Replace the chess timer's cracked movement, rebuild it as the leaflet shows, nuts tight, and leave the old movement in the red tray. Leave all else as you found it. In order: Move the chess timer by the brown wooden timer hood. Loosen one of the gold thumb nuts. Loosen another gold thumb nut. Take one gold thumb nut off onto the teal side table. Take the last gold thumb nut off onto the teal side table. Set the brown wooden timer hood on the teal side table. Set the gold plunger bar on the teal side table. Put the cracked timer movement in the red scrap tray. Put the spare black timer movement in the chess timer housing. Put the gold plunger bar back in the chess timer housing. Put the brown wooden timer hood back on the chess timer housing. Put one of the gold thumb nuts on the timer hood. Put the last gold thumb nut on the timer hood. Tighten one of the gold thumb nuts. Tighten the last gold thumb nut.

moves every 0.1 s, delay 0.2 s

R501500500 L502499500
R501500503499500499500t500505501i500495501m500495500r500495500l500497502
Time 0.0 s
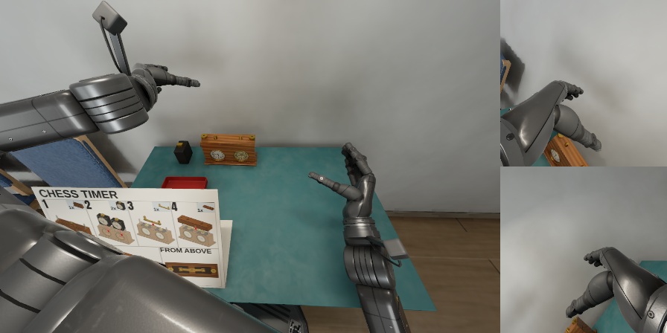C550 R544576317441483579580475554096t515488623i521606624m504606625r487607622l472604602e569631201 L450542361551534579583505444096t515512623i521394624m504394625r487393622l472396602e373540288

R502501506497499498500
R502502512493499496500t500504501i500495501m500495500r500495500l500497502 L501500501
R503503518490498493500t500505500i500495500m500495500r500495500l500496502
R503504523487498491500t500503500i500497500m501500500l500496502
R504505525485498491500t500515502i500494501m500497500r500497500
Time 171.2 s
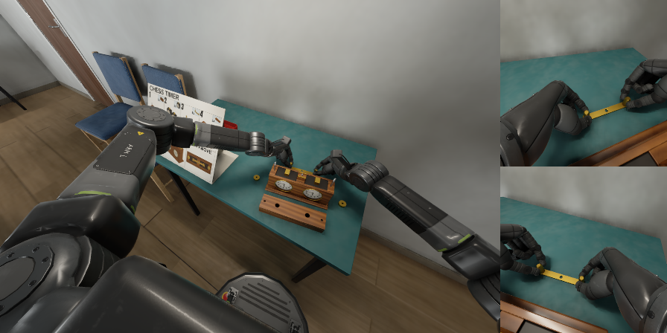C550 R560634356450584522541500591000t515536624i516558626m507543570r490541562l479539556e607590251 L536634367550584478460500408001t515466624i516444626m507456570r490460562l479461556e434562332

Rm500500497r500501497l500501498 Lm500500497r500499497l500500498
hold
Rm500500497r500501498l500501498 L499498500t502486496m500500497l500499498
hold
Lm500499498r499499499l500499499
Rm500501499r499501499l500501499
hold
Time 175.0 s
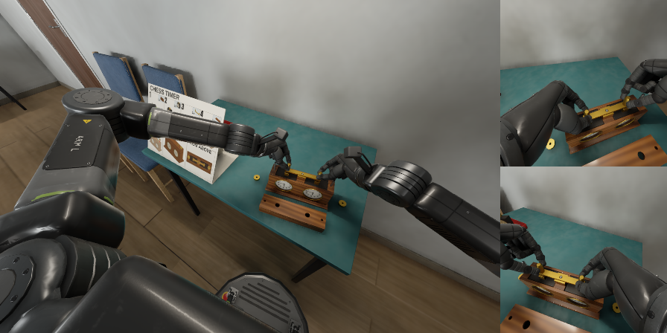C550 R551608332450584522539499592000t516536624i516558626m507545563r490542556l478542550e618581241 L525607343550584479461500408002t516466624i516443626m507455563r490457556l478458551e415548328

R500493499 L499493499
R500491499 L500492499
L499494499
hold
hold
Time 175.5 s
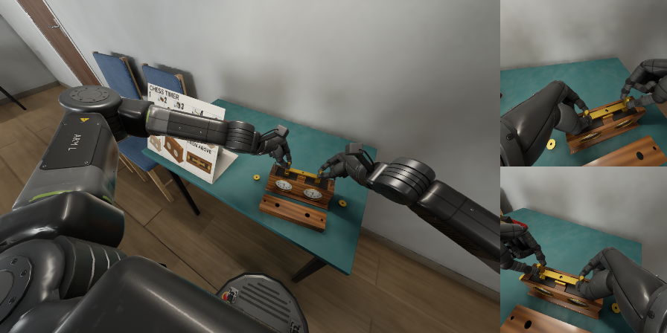C550 R550605332450584521539500592000t516536624i516558626m507545563r490542556l478542550e618580241 L525605342550584479461500408002t515466624i516443626m507455563r490457556l478458551e415547327

hold
R501501499 L500502500
R501504499t500513496i503485494r500501499 L500504500
R501506499 L500506500
R500506500 L500505500
R500503500 L499503500
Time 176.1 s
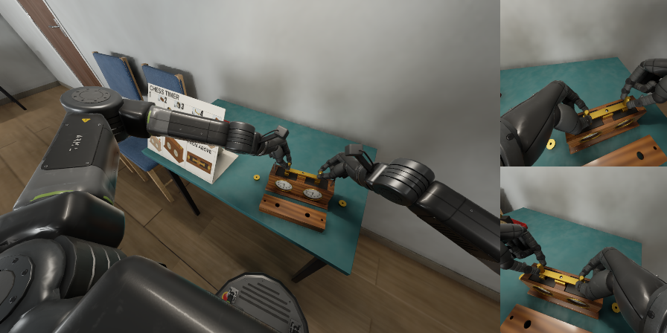C550 R551607332450584521539500592001t516536624i516558626m507545563r490543556l478542550e618581241 L526606342550584479461500408002t515466624i516443626m507455563r490457556l478458551e415548328

hold
hold
hold
Rt500507498i500493498 Lt500493498i501507498
R500498499t499500500i500499500 L500498499t499500500i500501500
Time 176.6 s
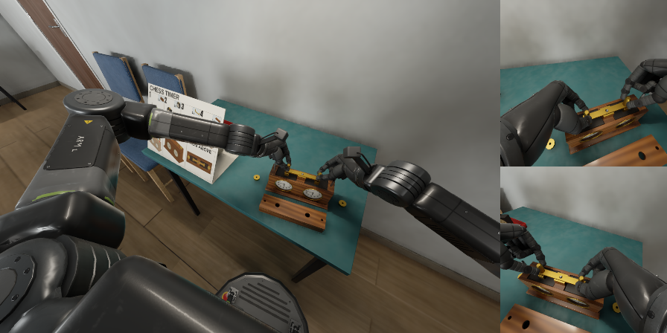C550 R551608332450584521539500592001t516535624i517557625m507545563r490543556l478542550e618582240 L525608343550584479461500408002t515466624i516444626m507455563r490457556l478458551e415549328

R500497499t500499500i500501500 L500497499t500501500i500499500
R500496499t500498500i500501500 L500496499t500502500i500499500
R500491498t500498500i500502500 L500491499i500498500
R500484497t500498500i500503500 L499484498t500502500i499497500
R500477493t500493500i500508500m500499504r500498504l501498502 L495477494t500507500i499490499m500501504r500502504l501502502
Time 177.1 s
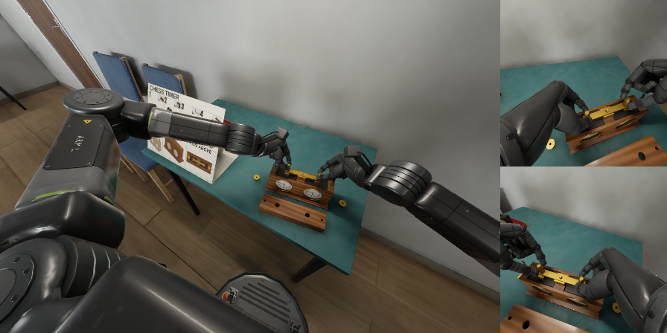C550 R551607332450584521539500592004t515533625i516559626m507545563r490543556l478542550e618581241 L525607343550584479461500408006t515469625i516442626m507455563r490457556l478458551e415549328

R500477485500500501500t500488500i499513500r500499503l501498505e508487494 L488477489500500499500t500512500i499486499r500501503l500501503e485487493
R501489468501500503500t500484500i499516500m500498505r500498507l500499504e513492476 L477489477499500497500t501516500i500483500m500501508r500502507l501502505e473497487
R502504453502499504500t500483500i499517500m499500506r500500504l499501504 L466504467498499496500t500517500i500483500r500500504l500501504e462511480
R502519449502498504500t500482500i500517500m499500506r500500502l500499504 L463519463498499496500t500518500i500483500m499500506r500500504e459522477
R502528454501498504500t500486499i500514499m500501505r500500502l501499504 L467528467499499496500t500514500i500486500r500500502l500500502e464525477
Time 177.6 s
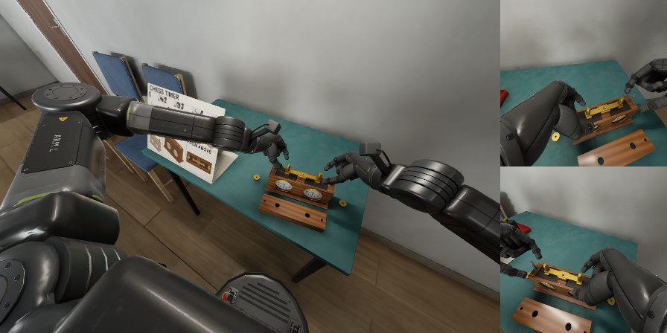C550 R551600322448582522539500592026t515518625i515576626m507543568r490541561l478540555e621577236 L519599336552582478462500408028t515483625i515424626m507457570r490459561l478460555e408544324

R502540467500499503500 L476540476498499497500t500507500r500500502e479525484
R501542482501499502500r500500502 L487542487m500500501l501500502
R501537491r500500502 L493537493r500501501
R501525495 L496525497r500501501
R500512497 L498512498r500501501
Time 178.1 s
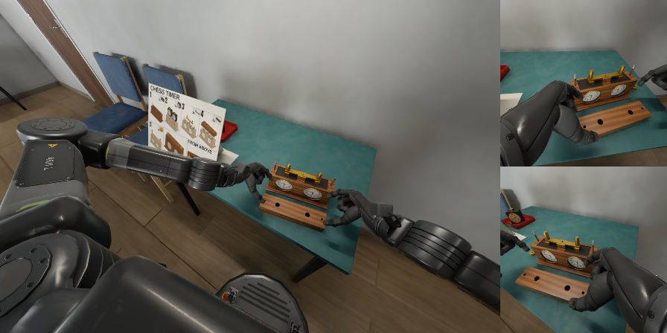C550 R552617305443579523537500593051t515502624i515592625m507544574r490541564l479539559e625581215 L506617324557579478464500407052t515499625i515408626m506457574r490459565l479460559e394557316

Rr500499501
R500499500
hold
hold
hold
L500500501
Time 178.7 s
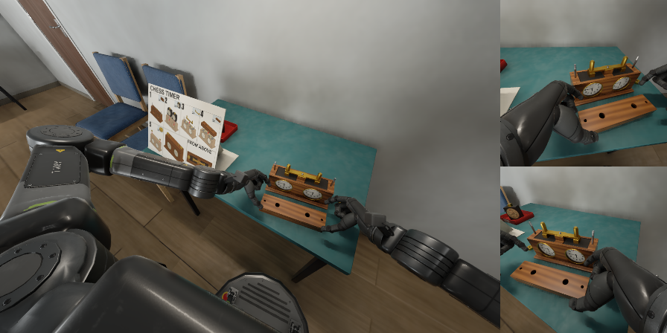C550 R552622304443579523537500593052t515502624i515592625m507544574r490540566l479539559e624584212 L505622323557579477463500407052t515499625i515408626m506457574r490460566l479460559e394561315

R500500501 L501500501
hold
hold
hold
R500505499 L499505499
R500513499 L499513499500500499500
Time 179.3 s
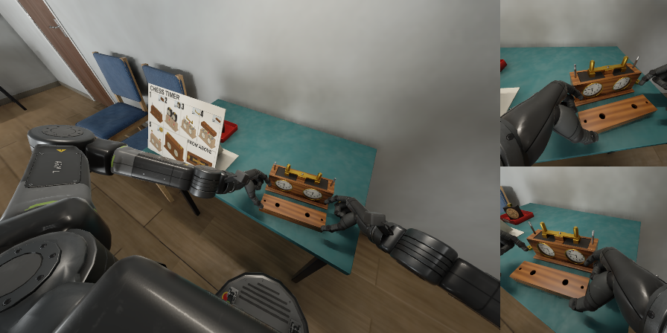C550 R552622305443579523537500593052t515502624i515592625m507544574r490540566l479539559e624584212 L505622323557579477463500407052t515499625i515408626m506457574r490460566l479460559e394561315

R500520499 L499520498
R500523499 L500523499
R500521499 L500520500
R500516499 L500516499
R500508499 L500508499
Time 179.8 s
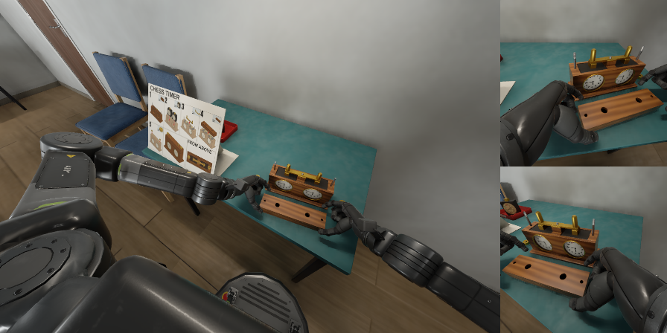C550 R552631304443579523537500593052t515502624i515592625m507544574r490540566l479539559e623587211 L505631323557579477463500407052t515498625i515408626m506457574r490460566l479460559e395566315

hold
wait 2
Rt500508500i500492500 Lt500497500i500503500
Rt500513500i500487500 Lt500491500i500509500
Rt500514500i500486500 Lt500490500i500510500
Rt500501500i500498500 Lt500491499i500509499
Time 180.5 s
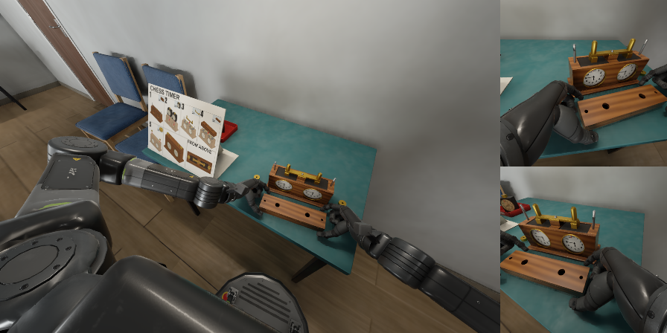C550 R552634304443579523537500593049t515503624i515590625m507544574r490540566l479539559e621589210 L505634323558579477463500407051t515498625i515408626m506457574r490460566l479460559e395568314

Rt500504500i500495500m500500499r500500499 Lt500491499i500510499
Rt500509500i500491500m500500497r500500497l500500497 Lt500497500i500500499
Rt501512499i501489499l501500497 Li501503500m500500499
Rm500500497r500500497 Lt501494500i501508500m500500497r500500497l500500498
Rt501513499i501488499m500500497r500500497l501501498 Lt501491499i501512499
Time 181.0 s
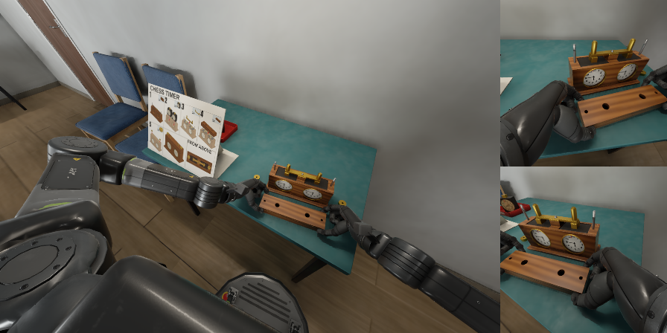C550 R552634304443579523537500593035t515512624i515580625m507544573r490540565l479539558e621589210 L505634323557579477463500407035t514488624i515419625m506457574r490460566l479460559e395568314

Rm500500497l500500498 Lm500500497r500500497l501500497
Rm500500497r500500497l500500498 Lt501488499i501512499m500500497r500500497
Rm500500497r500500497l500500498 Lt501487499m500500497l501499498
Lm500500497r500500497l500500498
Rm500500497r500501498l500501498 Lm500500497l500500498
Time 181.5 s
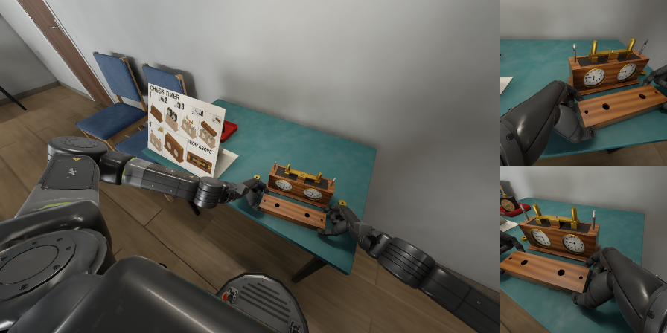C550 R552634304443579523537500593034t515513624i515580625m507544567r490540560l479540554e622589210 L505634323557579477463500407035t515488624i515420625m506456569r490460561l479460556e395568314

Lm500500497r500499497l500500498
R500495500 L500495500
R500487500m500501498r500501499l500501499 L500487500m501500497r500499498l500499498
R500477501 L500477500e498484502
R501467502 L500467501
R502457504t501512499r499501499e509479509 L501458504m500498499r499499499l500499499
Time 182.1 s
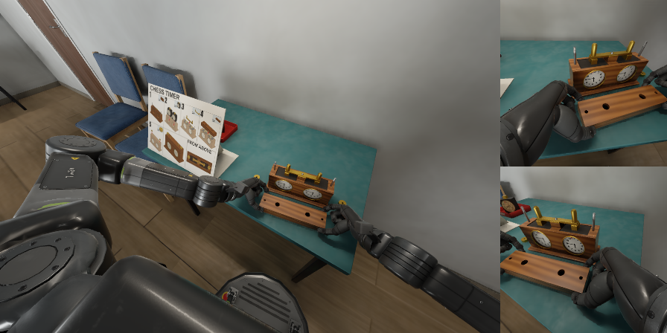C550 R552632304443579523537500593034t515513624i515580625m507544564r490541558l478541552e622588210 L505632323557579478463500407034t515487625i515420625m506456565r490459558l479460553e395567314

R503450507 L503450507
R504446509 L504446509
R504443511r500501499 L505444511r500498499
R507450518 L508451518e504470503
R512460530 L513460531500501500500e512472508
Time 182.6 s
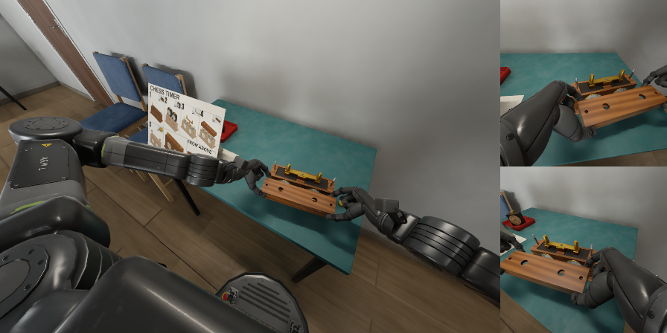C550 R553610307443579523537500593035t515513624i515580625m507545563r490542556l478542551e626578215 L506609326558579478464500407035t515487625i515420625m507455563r490458556l478458551e393554314

R516477540 L516477540
R518493544500501501500e495497526 L518493545
R514510534 L514510535
R507523517 L507522517
R501528503 L501527502
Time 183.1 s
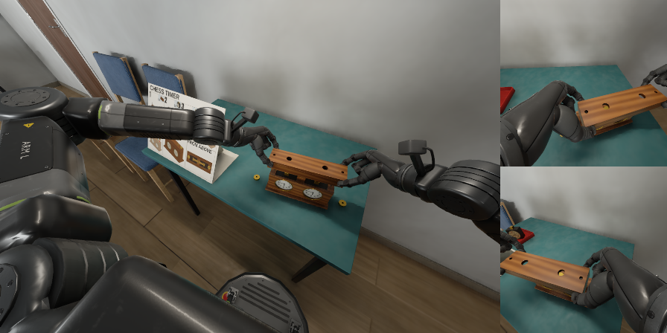C550 R560593323443579523537500593035t515513624i515580625m507545562r490543556l478542551e625572228 L513593342557579477463500407035t515487625i515420625m507454563r490457556l478458551e399543319

R499523497 L499523497
R499515498 L499515498
R500507499 L500507499
hold
R500499499
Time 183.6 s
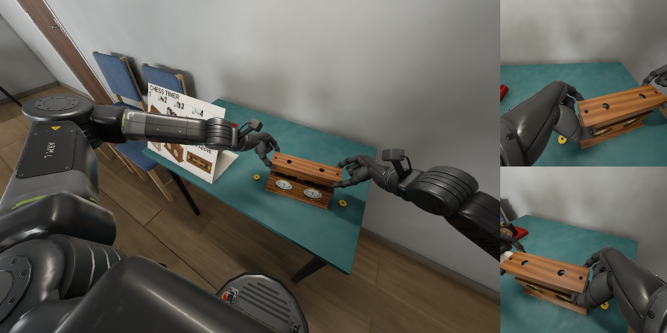C550 R561604328443579523538500593035t515513624i515580625m507545562r490543556l478542551e624577228 L515604346557579477463500407035t515487625i515420625m507454563r490457556l478458551e402549321

hold
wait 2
R499499498 L499499498
hold
hold
R500498499 L500498499
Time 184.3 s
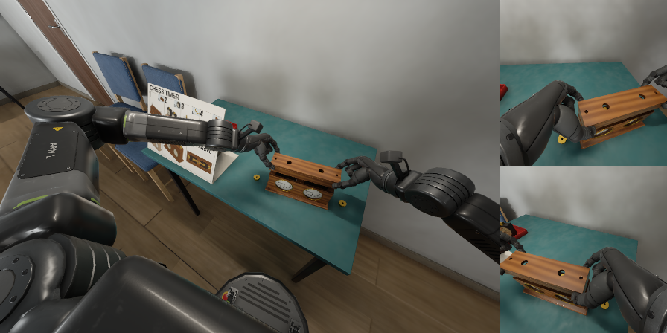C550 R561605327443579523538500593035t515513624i515580625m507545562r490543556l478542551e624578228 L515605346557579477463500407035t515487625i515420625m507454563r490457556l478458551e402549321

hold
R500499499 L500499499
R500502500 L500502499
R500505500 L500505500
R500506500 L500506500
R500506499 L500506499
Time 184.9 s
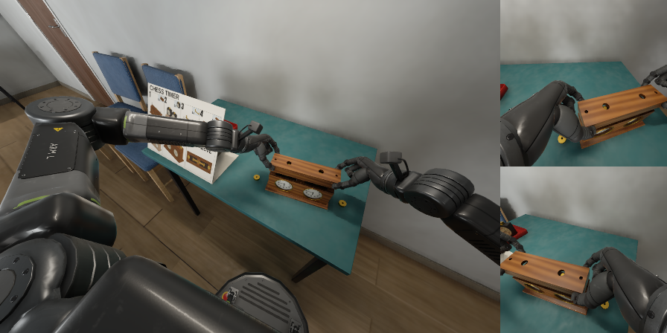C550 R561606328443579523538500593035t515513624i515580625m507545562r490543556l478542551e624578228 L515606346557579477463500407035t515487625i515420625m507454563r490457556l478458551e402549321

hold
R499501499
hold
hold
R500502499 L500503499
R500505499 L500506499
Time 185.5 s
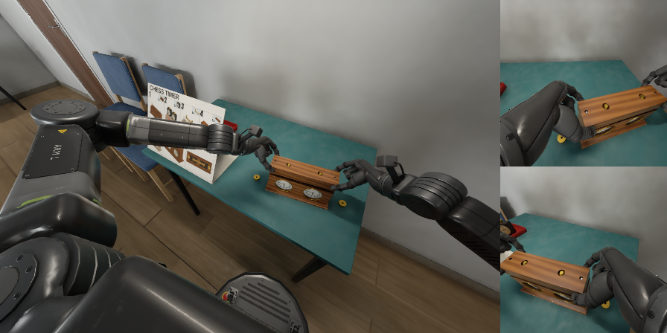C550 R561608328443579523538500593035t515513624i515580625m507545562r490543556l478542551e623579228 L515608346557579477463500407035t515487625i515420625m507454563r490457556l478458551e402551321

R500507499 L500507499
R500506499 L499506499
R500504499
hold
L500503499
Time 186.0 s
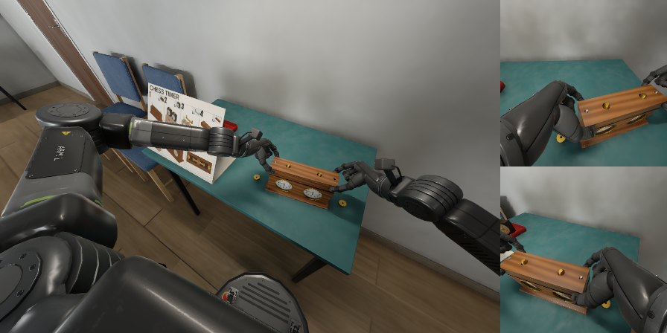C550 R561610328443579523538500593035t515513624i515580625m507545562r490543556l478542551e623580227 L515610347557579477463500407035t515487625i515420625m507454563r490457556l478458551e403553322

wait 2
R499500499 L500500499
R499498499 L500497499
R499495499 L500495499
R500493499 L500493499e500493500
R500493499
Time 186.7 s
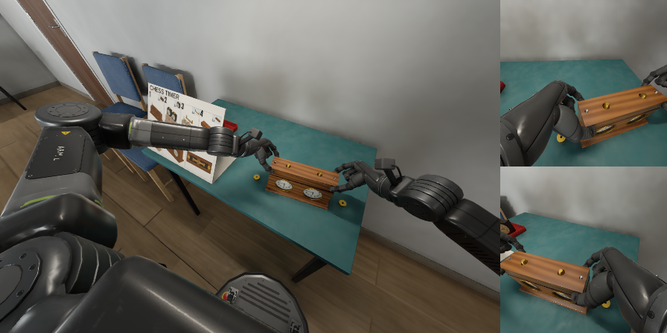C550 R561610328443579523538500593035t515513624i515580625m507545562r490543556l478542551e623580227 L515610347557579477463500407035t515487625i515420625m507454563r490457556l478458551e403552322

L500496498
hold
hold
R500502499 L500502500
R500505499 L500505500
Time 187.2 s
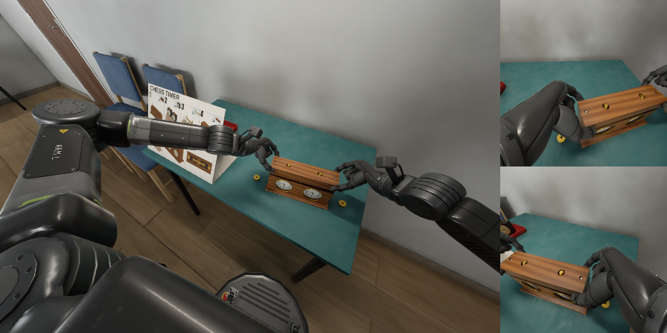C550 R561609328443579523538500593035t515513624i515580625m507545562r490543556l478542551e623580228 L515609346557579477463500407035t515487625i515420625m507454563r490457556l478458551e403551322

R499506499 L499506499
R499505499 L499505499
R500503499
R500501499 L500500499
hold
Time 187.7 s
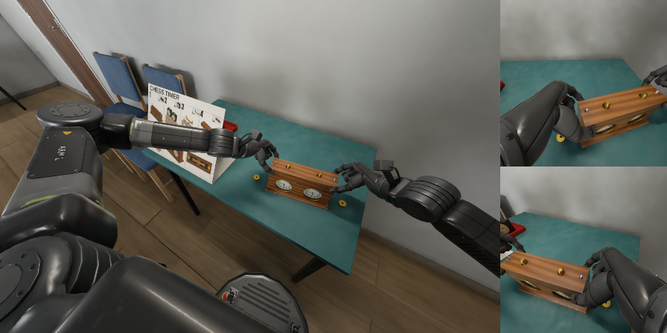C550 R561612328443579523538500593035t515513624i515580625m507545562r490543556l478542551e623581227 L515612347557579477463500407035t515487625i515420625m507454563r490457556l478458551e403553322

hold
Rt500506500i500494500 Lt500494500i500506500
R500498499t499500500i499500500 Lt501500500i500501500
Rt500499500i500501500 L500498499t500501500i500499500
R500497499t500499500i500502500 L500497499t500501500i500498500
R500493499t501498500i501502500 L500493499t500502500i500498500
R500487499t500497500i500502500 L499487499t500503500i500497500
R499479499t500492500i500507500m500499504r500500503l500499501 L499478499t500508500i500492500m500501504r500502504l501502502
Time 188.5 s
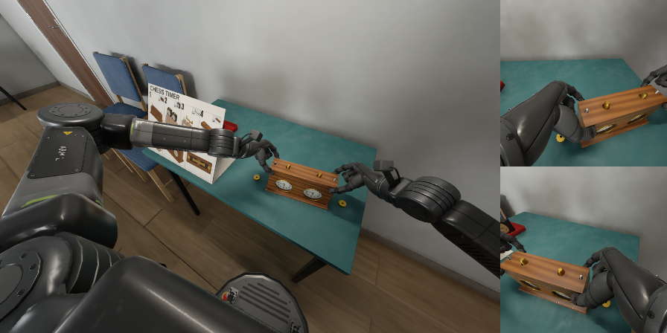C550 R561611328443579523538500593037t514511625i515582626m507545562r490543556l478542551e623581227 L515611347557579477463500407038t515489625i515418626m507454563r490457556l478458551e403553322

R499473499t500490500i500510500m500499506r500499504l501498505e504486505 L500472499t500509500i500490500m500502507l501502503
R500474499m500500506r500498507l500499504 L500474499m500502507r500502507l501502506
R500481499m500500506l500499503 L500482499m499500506r500500504e500487499
R499490499m500500505r500501503l500500502 L500490499m499500505r500500504l500501503
Rm500499504r500500502 Ll500500502
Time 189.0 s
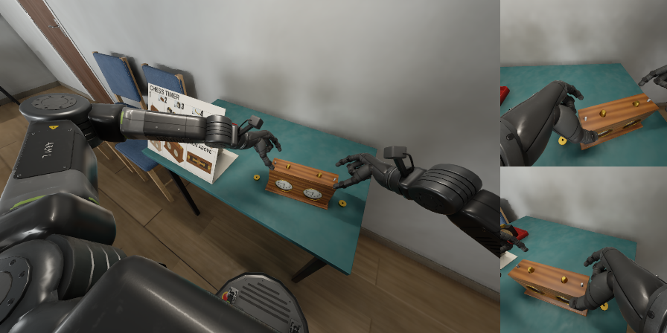C550 R562601328443579523538500593052t515501625i515592626m507544568r490541561l478540555e624576229 L515601347557579477463500407052t515498625i515408626m507457569r490459560l479460554e402547321

Rr500500502l501500502 Lm500500502r500500502l500500502
hold
Rr500500501l500500502 Lr500501501
Rr500499501 Lt500502500i501498500m500500504
Rl500500501 Lt500505500i504494500m499496522
Lt500509499i506490499m499473543
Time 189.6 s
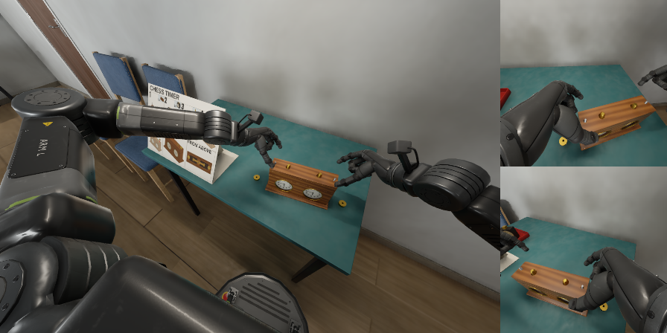C550 R561599328443579523538500593053t515500625i515593626m507543574r490541565l478540558e624575229 L515599347557579477463500407053t515500625i515407626m506456574r490459565l479461559e402545321

Lt500510499i507490499m500448544r500500501
Lt500507499m501445526
Lt500504499m501464506
Lm501484499
hold
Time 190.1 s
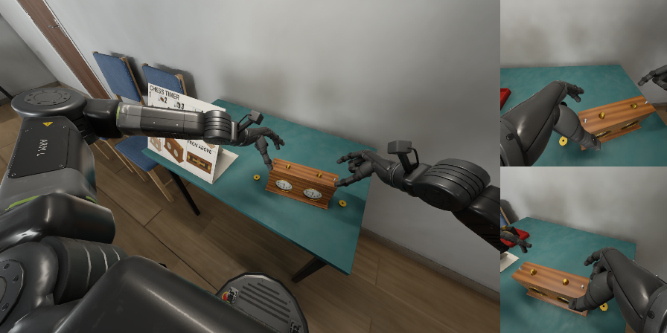C550 R561599328443579523538500593053t515500625i515593626m507543574r490540566l478539559e624575229 L515599347557579477463500407094t515511623i523395625m505409626r490460566l479461559e402545321

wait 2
Ri501501500m499500502
Rt500497500i503505500m499502516
Rt500492500i506509500m498516537
Rt500490499i507510499m500548546
Rt500492498i506507498m501558532
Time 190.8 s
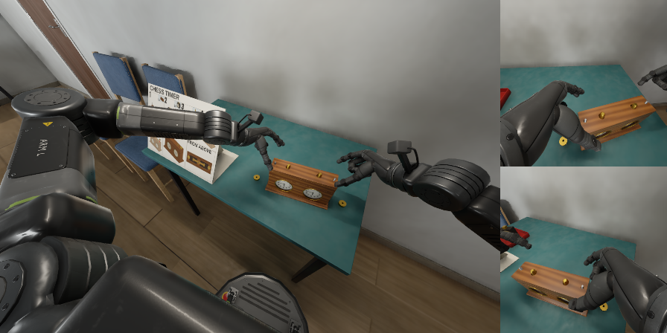C550 R561599328443579523538500593055t515499625i516595626m506543579r490540566l478539559e624575229 L515599347557579477463500407096t515512623i523396625m506394625r490460566l479461559e402545321

Ri503503499m502543512
Rm501521501
hold
hold
hold
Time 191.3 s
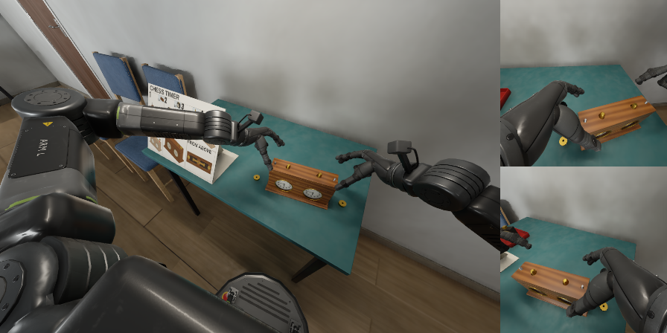C550 R561599328443579523538500593096t515488623i524603625m506603626r490540566l478539559e624575229 L515599347557579477463500407096t515512623i523396625m506394625r490460566l479461559e402545321

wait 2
R502498499500498497500t500506501i500499500m500499499 L498498499501502502500t500494501i500501500m500502500
R503498498499496495500t500513502i500494501m500493500 L496498500503504504500t500488501i500507500m500508500
R506498497499494492500t500516501i500490500m500488500 L494498502505507507500t500484501i501511500m500513500
R508498496499491488500t500513500m500488500 L492499502507509509500t500486500m500513500
R509497495498490486500t500511500i500497498m500488500 L491497503509510511500t500487500i500509499m500512500
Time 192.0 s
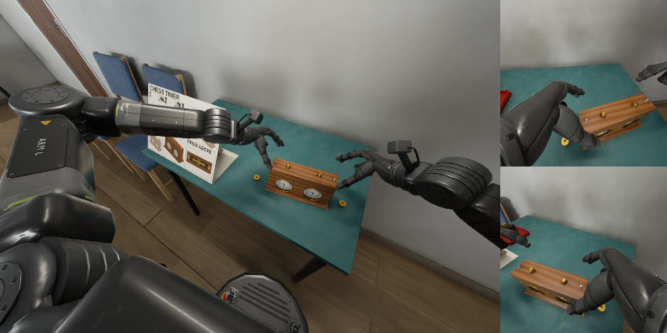C550 R562599327445581521535499594092t515494624i523598627m506604625r490540566l478539559e625574230 L514598347554581477460501408093t515506624i523400626m506397625r490460566l479461559e402544321

R509498495498489486500t500512500i500494499m500488500 L490498503509511512500t500486500i500512500m500512500
R509499495498489485500i500489500m500488500 L490499503509512512500t500488500i500513500m500512500
R509501495498489485500i500489500m500488500 L491501502509512512500t500496500i500512500m500512500
R508504495498489485500t500503500i500489500m500495500 L491504502510511512500t500498500i500505500m500505500
R508510496498489485500t500502500i500495500m500495500 L492510501510511512500t500498500i500504500m500505500
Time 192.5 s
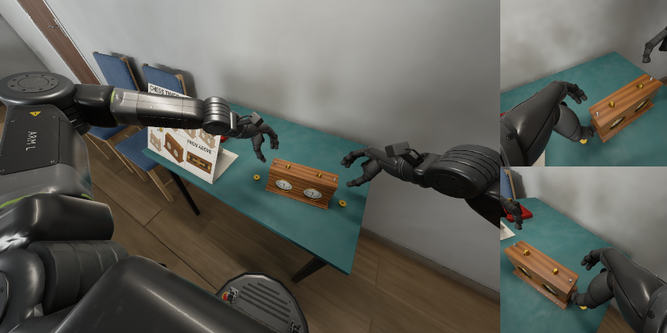C550 R568599325463592510517496598055t515514624i523586626m506583625r490540566l478539559e625569231 L508599349534592481443504418051t515484624i524419625m506418625r490460566l479461559e403538321

R508526495498489486500t500503500i500495500m500496500 L491525502509511511500t500498500i500501500m500501500r500500499e507498504
R510540495499490486500t500499500i500499500m500499500e499507498 L489540503508511511500t501494499i500504499m500503499r500500498l500500498
R509548495499491488500t501505499i500496499m500498499r500500499 L490547502507510510500t500501500i500501500m500501500r499500500l500500501
R507545496499492490500t500501500i500499500m500499500r500501500 L492546501507508508500t500497500i500502500m500502500r499500500l501500500
R504537496499495492500t500502500i500498500m500498500 L494538500505506506500t500502501i500499501m500500501r500500501l500500501
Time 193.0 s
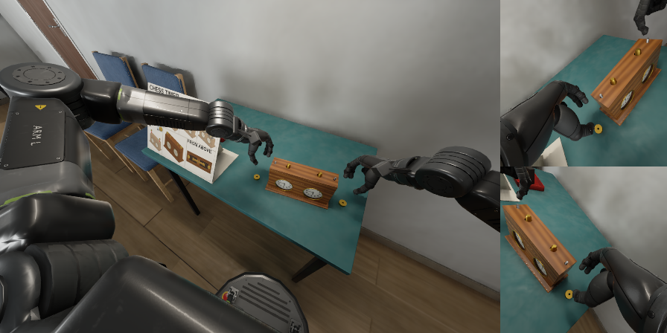C550 R573610323488599502497498600042t515518624i523575626m506575625r490540566l478539559e625569232 L503609351510599493427503432039t515480624i524426625m506425625r490460565l479461559e407536322

R503523497500497495500t500506500i500497500m500496500r500500498l501500499 L496523500503504504500
R501510498500498498500t500500501i501500500m500501500r500499500l501500501 L498509500i500499500
Rt500499500i500501500m500502500r500500501 L499503499
Rt500497500i500502500m500502500 L500499499501500500500
hold
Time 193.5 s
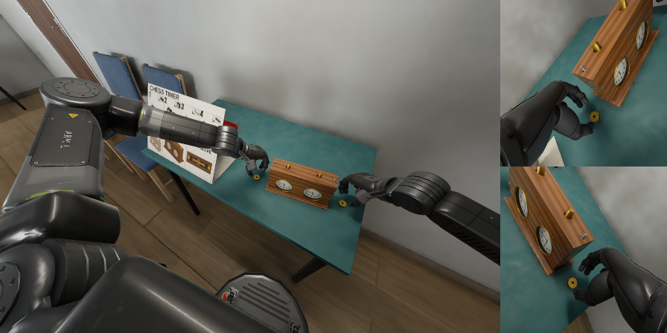C550 R576627321500600500487500599034t515523624i524572625m506572625r490540565l479539559e624574232 L499627352500600499420499440039t515480625i524426626m506426626r490460566l478461559e410543325

hold
R500504499t500502500i500498500m500498500 L499504499t500498500i500502500m500502500
R500511500t500505500r500500499l500500499 L499511499t500494499m500503499l501500500
R499518500t500501500 L499517499t500498500m500502500
R499520500 L499520500
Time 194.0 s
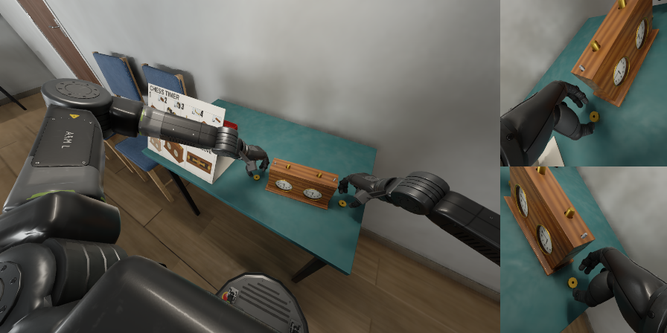C550 R576627321500600500487500599038t515520624i524573625m506573625r490540566l479539560e624574232 L499627352500600500420500440039t515480625i524427625m506427626r490460566l478461559e410544325

R499518499t500499500 L499518500
R500513499r500500501 L500513499
R500506499 L500506499
hold
hold
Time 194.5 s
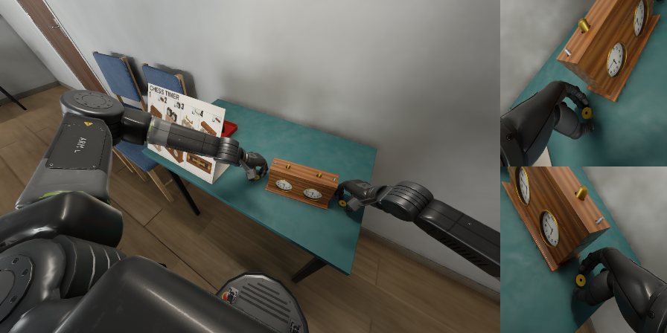C550 R576636322500600500487500599035t515522624i523572625m506572625r490540565l479540559e622578232 L499636352500600500420500440035t515478625i524428625m506428626r490460566l479461559e412550326

hold
Rt500506500i500495500m500495500 Lt500494500i500505500m500506500
Rt500511500i500489500m500489500 L500499499t500489500i500511500m500511500
Rt500503500i500499500m500499500r500500499 Lt500496499i500502500m500502499
Rt501510498i500495499m500496499r500500498l500500499 Lt501489497i499505499m500505498r500500498l500500498
Rt501516495i499493498m500494497r500500497l500500497 Lt502482494i499507497m500508496r500500497
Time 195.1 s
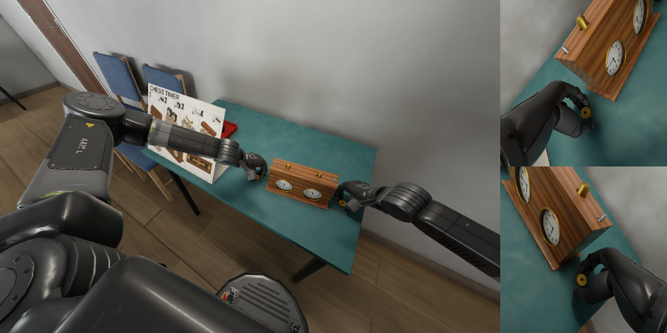C550 R576637322500600500487500599025t515527624i524567625m506567625r490540566l479540559e622579232 L499637352500600500420500440024t515473625i524433625m506434626r490460566l479461559e412550326

Rt502521493i499489497m500489496r500500497 Lt502480493i499511497m500511496r500500497l501500497
Rr500500497l501500498 Lt501482494r500500497
Ri498490497r500500497l501501498 Lr500500497l501499498
Rr500500497l501501498 Lr500500497l500500498
Rr500500497l500500498 Lr500500497l500500498
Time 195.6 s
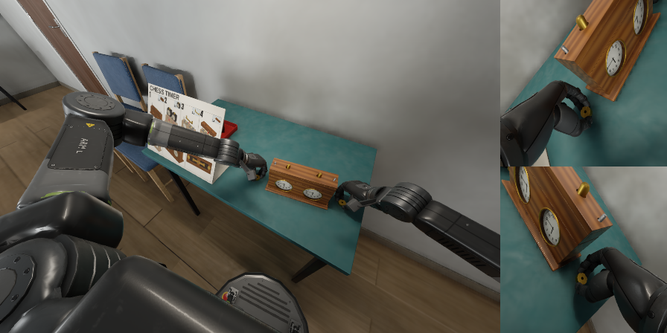C550 R576637322500600500487500599017t515532623i524564625m506565625r490540563l479540556e622579232 L499637352500600500420500440017t516468623i524436625m507436625r490460562l479461556e412550326

Rr500500497l500500498
Lm499509497r500499497l500499498
Rr500501498l500501498
R499495499 L500495499
R499489499 L500487499r500499499l500499499e498491499
